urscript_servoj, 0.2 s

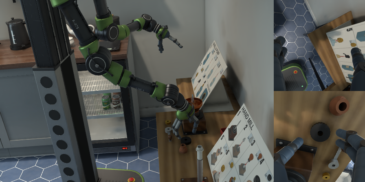R joints -10 12 51 30 -28 136, 538 -113 53, 0 -1 -100, -84 -54 0, 65, tips 0 -42 145, 12 41 147, -12 41 147. L joints 64 -1 91 59 -73 79, 394 570 228, 38 18 -91, 88 -37 30, 126, tips 0 75 145, 12 -74 147, -12 -74 147. Torso joints 844. Base. Camera 669 -1432 974, -23 86 -45, 97 20 -10
servoj([-0.1795, 0.2070, 0.8929, 0.5153, -0.4938, 2.3710]) # right
rq_move(123) # right
set_thumb([0.000, -0.042, 0.145]) # right
set_index([0.012, 0.041, 0.147]) # right
set_middle([-0.012, 0.041, 0.147]) # right
servoj([1.1150, -0.0217, 1.5854, 1.0218, -1.2698, 1.3828]) # left
rq_move(0) # left
set_thumb([0.000, 0.075, 0.145]) # left
set_index([0.012, -0.074, 0.147]) # left
set_middle([-0.012, -0.074, 0.147]) # left
set_torso([0.844])
set_base([0.000, 0.000, 0.0000])

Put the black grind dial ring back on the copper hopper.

servoj([-0.1782, 0.2155, 0.8634, 0.5241, -0.4644, 2.3846]) # right
rq_move(122) # right
set_base([0.000, 0.000, -0.0001])
